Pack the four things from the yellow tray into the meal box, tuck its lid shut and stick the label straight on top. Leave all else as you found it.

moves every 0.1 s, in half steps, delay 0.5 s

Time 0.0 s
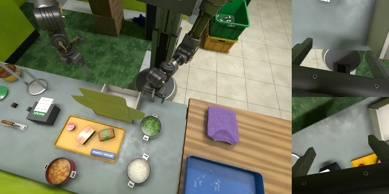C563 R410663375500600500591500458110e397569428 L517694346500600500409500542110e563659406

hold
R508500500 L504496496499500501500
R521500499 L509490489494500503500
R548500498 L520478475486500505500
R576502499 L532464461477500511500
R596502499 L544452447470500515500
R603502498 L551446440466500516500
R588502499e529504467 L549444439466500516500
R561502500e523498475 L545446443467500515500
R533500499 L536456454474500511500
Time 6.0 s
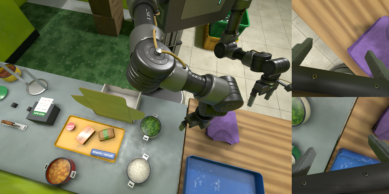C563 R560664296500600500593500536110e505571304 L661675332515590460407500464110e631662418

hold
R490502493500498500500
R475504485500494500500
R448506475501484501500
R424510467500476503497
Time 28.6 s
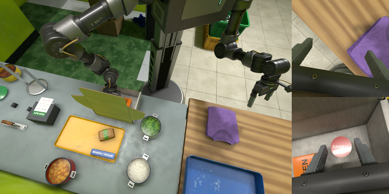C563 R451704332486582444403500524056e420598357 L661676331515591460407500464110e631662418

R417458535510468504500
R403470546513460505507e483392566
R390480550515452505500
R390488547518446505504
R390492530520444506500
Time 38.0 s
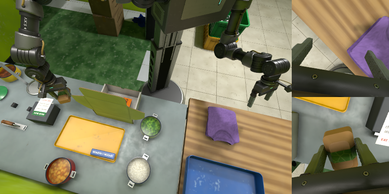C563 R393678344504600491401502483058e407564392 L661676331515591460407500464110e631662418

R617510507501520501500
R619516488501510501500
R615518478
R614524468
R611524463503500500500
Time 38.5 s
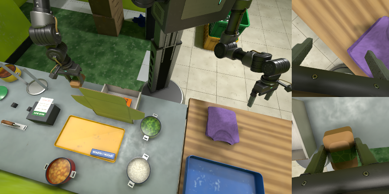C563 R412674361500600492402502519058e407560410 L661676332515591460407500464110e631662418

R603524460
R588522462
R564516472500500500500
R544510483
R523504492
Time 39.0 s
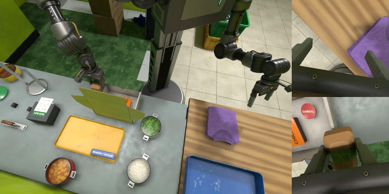C563 R440679356499600493403500524058e407567391 L661676331515591460407500464110e631663418

hold
hold
hold
R497508497
R497522494
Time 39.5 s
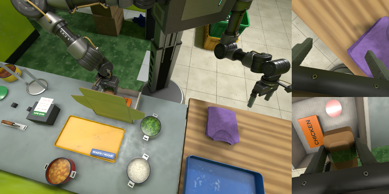C563 R455683350498600493403500524058e410574372 L661676331515591460407500464110e631663418

R496544490
R499564487
R499578490
R499582496
R499570499
R500556500
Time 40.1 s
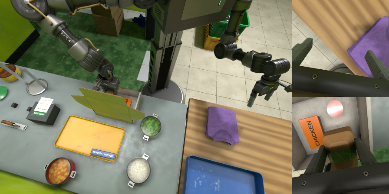C563 R455686349498600493403500524058e411575368 L661676331515591460407500464110e631663418

R501538501
R500526503500500500510e509520492
R500514503
hold
hold
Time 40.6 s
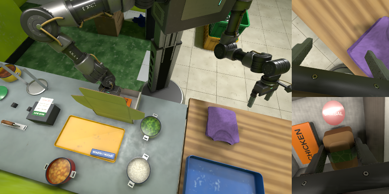C563 R454704347498600493403500524058e418584355 L661676331515591460407500464110e631663418

hold
hold
R500486500
R500470500
R500442500
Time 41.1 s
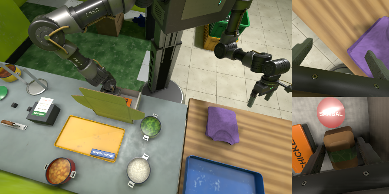C563 R454709347498600493403500524068e419587354 L661676331515591460407500464110e631662418

R500420500
R499414501
R494420506
R477436522499500499500
R455450540500500497500
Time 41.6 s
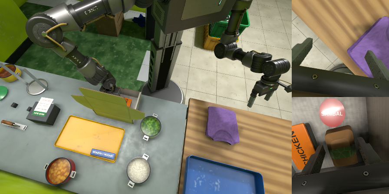C563 R454704347498600493403500524068e417583357 L661676331515591460407500464110e631662418

R432468562499502496500e474442603
R419480572499500493500e479442614
R411492569497496491500
R408500552496490490497
R403512521493484490500
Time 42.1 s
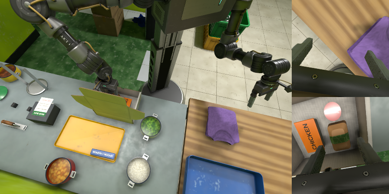C563 R450686351499600493403501524068e410571372 L661676331515591460407500464110e631662418

R400522488493478490500
R405530453493472490500
R411534430493468490500e499534456
R421536418490466490500
R425536411489464491500
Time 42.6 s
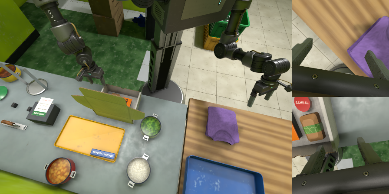C563 R429684364507599490402509519065e407559394 L661676332515591460407500464110e631662418

R433534407487462495500e516548404
R440532403489460500497e522550396
R448532397490458501500e532560397
R463530392490458501500e534570412
R481522385490456504500e537568429
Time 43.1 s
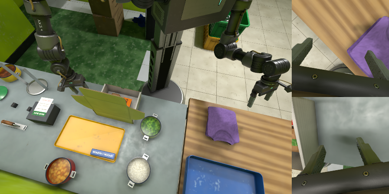C563 R408693348519597487402518491065e408567383 L661676331515591460407500464110e631662418

R498514385490456507500
R521504389493456510500
R540496389491454511500
R560488395494454511500
R570482405495454513500
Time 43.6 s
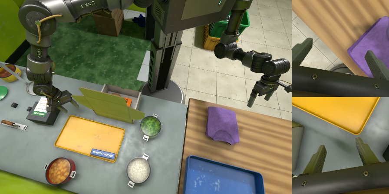C563 R397700323525596486412516455062e415582360 L661676331515591460407500464110e631662418

R578476411497456514500
R584474420498456513500
R588474427500460511500e544490447
R593472430500462511500
R596470436501464510500
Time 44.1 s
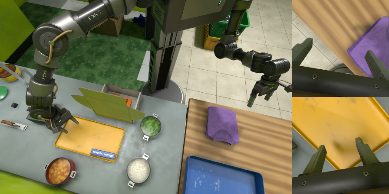C563 R405699299522597489432508427062e423589348 L661676331515591460407500464110e631662418

R596468438501468507500
R590470447500474506500
R580472454501478504500
R562478466500484503500
R542486477500490500500
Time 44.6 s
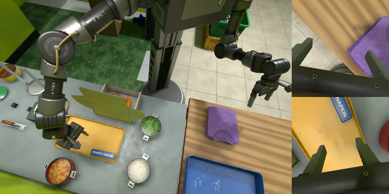C563 R429692279514599495463501407062e435585332 L661676331515591460407500464110e631662418

R521494491
hold
hold
hold
R500508500500500500492
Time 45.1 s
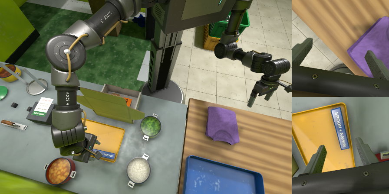C563 R446686269512599497479500402062e444582324 L661676331515591460407500464110e631662418

R501520499500500500475
R504542499500498500500
R506562500500496500460
R508576500500496500466
R508582500500496500478
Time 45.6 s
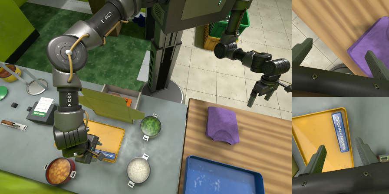C563 R448686268512599498480500402062e446582323 L661676331515591460407500464110e631662418

R508574500
R504560502
R500540500
R499526501
R501514507
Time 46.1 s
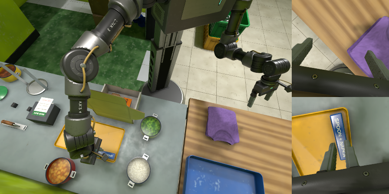C563 R449701268512599498483501402009e453594320 L661676331515591460407500464110e631662418

R503506514
R504506521
R502504523
R502498517
R498486510500500500531
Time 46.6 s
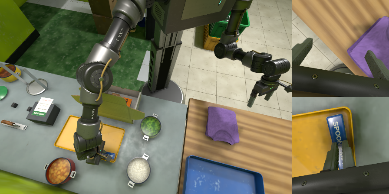C563 R450710268512599498483500401009e459603320 L661676331515591460407500464110e631662418

R490470504
R482456504500500500540
R483460505500500500539
R487470504
R493484501
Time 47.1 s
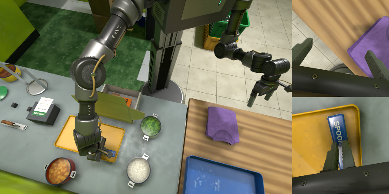C563 R450710272512599498483500401009e453599322 L661676331515591460407500464110e631662418

hold
hold
hold
hold
R492508500500502500497
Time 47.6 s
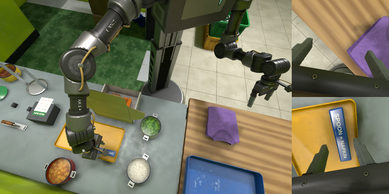C563 R446702272512599497483500401052e448592323 L661676331515591460407500464110e631662418

R482520498500504500500
R482538498
R486550497500504500497
R494548497
R500536497500502500497
R503518500
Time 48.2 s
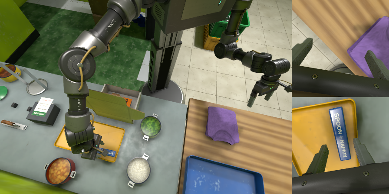C563 R446702272512599498483500402052e448593323 L661676331515591460407500464110e631662418

R501508501500500500497
hold
R500500500500500500497
hold
R500498500500500500497
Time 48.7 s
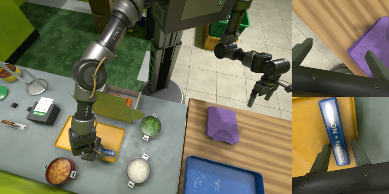C563 R443712271512599498480500402043e455604323 L661676331515591460407500464110e631662418

hold
R500498500500500500497
R500500500
R500500500500500500497
hold
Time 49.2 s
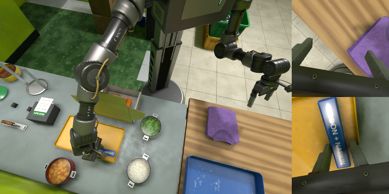C563 R444713271513599498480500402034e456605323 L661676331515591460407500464110e631662418

hold
hold
R500486500
R499472501
R494454503499502501500
R487448510500504500500
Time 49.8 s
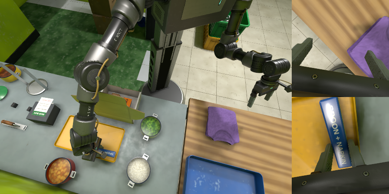C563 R444713271513599498480500402031e456605323 L661676331515591460407500464110e631662418

R461452523500510500500
R433466540500516500500
R411478552500522500500
R398484559501526499500
R395486561500528497500
R397488560499530499500
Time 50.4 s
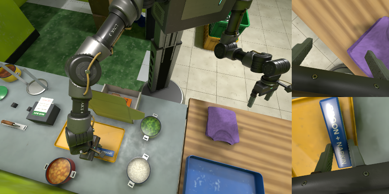C563 R442705272512599497478500402031e447594325 L661676331515591460407500464110e631662418

R400486563499534499500
R401484570500536500500
R411480580499538499500
R422476589499538499500
R437470599499540499500
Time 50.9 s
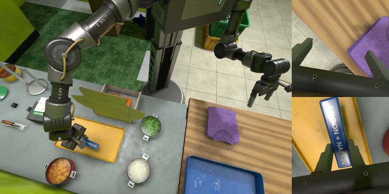C563 R419700285512599495459500409031e432590337 L661676331515591460407500464110e631662418

R454466605499542499500
R476462611499542499500
R492458613499542499500
R506456613501542499500e464440612
R519458612501542499500
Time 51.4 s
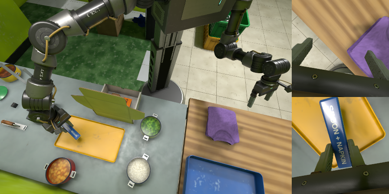C563 R399696302511599491435500424031e421585349 L661676331515591460407500464110e631662418

R533460607501540499500
R543460608501540499500
R562462596501540499500
R577470584501540499500e502464586
R598480561501538499500e503480567
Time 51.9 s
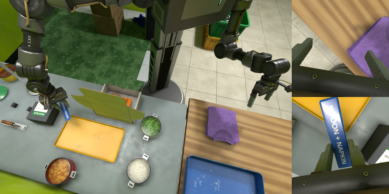C563 R393686331507599487411500454031e408568380 L661676331515591460407500464110e631662418

R608490543501534499500
R618500522501532499500
R620508507503532497500
R622512488501530499500
R619516480503526500500e498544411
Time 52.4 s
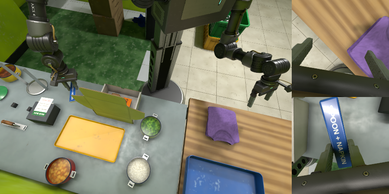C563 R407677355502599486401500487031e407558403 L661676332515591460407500464110e631662418

R617520471503520500500e504556388
R615522467501516499500
R613524461501510499500
R611526460
R603524457
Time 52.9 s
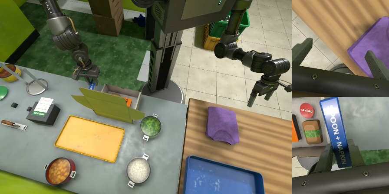C563 R432677358499599486401501512031e407560398 L661676332515591460407500464110e631662418

R588522462
R566516470
R546512481
R521506491
R509502497
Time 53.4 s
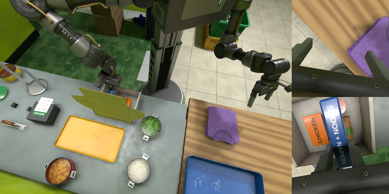C563 R463684349498599488403501523031e415578360 L661676331515591460407500464110e631662418

hold
R500498500
hold
R499502496
R497510489
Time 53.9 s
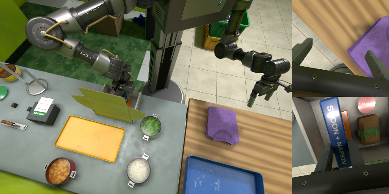C563 R475687343498599488403501524031e423585347 L661676331515591460407500464110e631662418

R496530484
R497556489
R499570496
R499564499
R499550499
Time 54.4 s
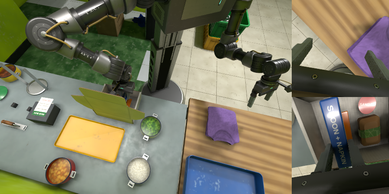C563 R475687343498599488403501524031e423585347 L661676331515591460407500464110e631662418

R499536501499500501500e516516485
R500524503499500501511e513512488
R501510499
hold
hold
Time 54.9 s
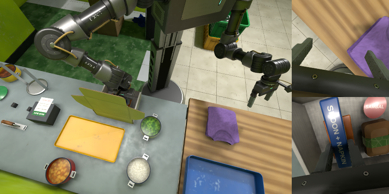C563 R475701341498599488403501524031e426591344 L661676331515591460407500464110e631662418

hold
hold
R500488500 L505498487
R500472500 L508494473499502499500
R500446500 L511490456499514493500
R503428500 L510488446500530486493
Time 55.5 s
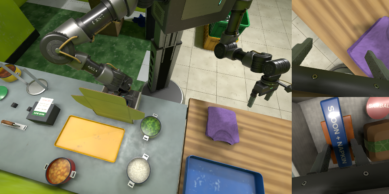C563 R475705341497599487403500524042e428593343 L661676331515591460407500464110e631662418

R508426503503498500500 L507488444499544479500
R518440507503494500500 L503490445498550474487
R542462515504486502500 L498492449498552472500
R567482521504476502500 L495494452498552472495
R593492513507466502500 L492496455499552470500
R606492498508456500500e618526395 L492498457501552472496
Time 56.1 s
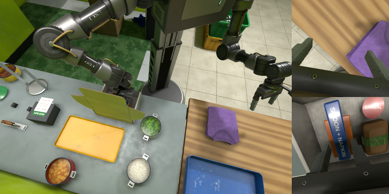C563 R475694341497599487403500524042e424587345 L663674323516590458403506476106e633659411

R609484475508450500500e618506401 L492498460502552470500
R605476463508446500500 L489498463502552470495
R603468454504444499500 L488498467501552469500
R601464453502442496500 L485498470501550469496
R603460457497444494500 L485498470503550469500
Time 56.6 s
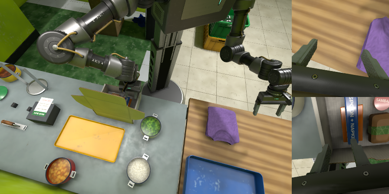C563 R487687344499600490400500509042e434590335 L662672312516586451405527515092e636657406

R605458463496448493500 L484500469505550468496
R608454468493452493500e593460461 L482500470506550469500
R608452474490456493500e600444462 L482502473506550469496
R601452484490462496500 L481500474508550470500
R589458489494470497500 L481504477508552470496
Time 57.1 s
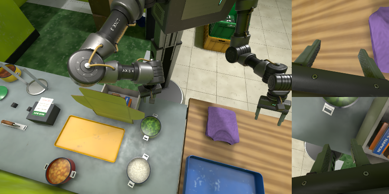C563 R515680335503600496409501459042e463587313 L659672302516582445434550556079e644653402

R567468494497480497500 L479502476508552470500
R540480495499488499500 L479504476508550470496
R517490498 L475502477511550471500
L475500480512552472496
L475498480512552472500
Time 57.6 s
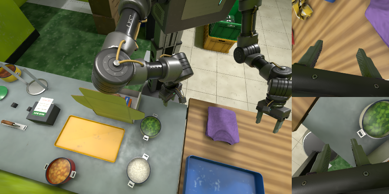C563 R538670328510599492428502430042e482578306 L655673295514581444473558577071e650649398

L476498481510552473496
L476494484512552475500
L475492485512552478496
L473486490512554478500e494462459
L473486495512554478496
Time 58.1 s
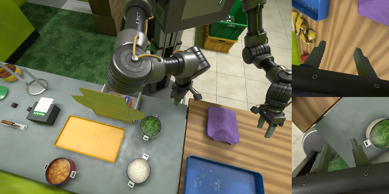C563 R548665327511599492436501423042e491575305 L649673289510583445528550582059e656639388

L475480499513554479500
L476478504513554479496
L479474509513556482500
L481476512513556482497
L483474511512552486500
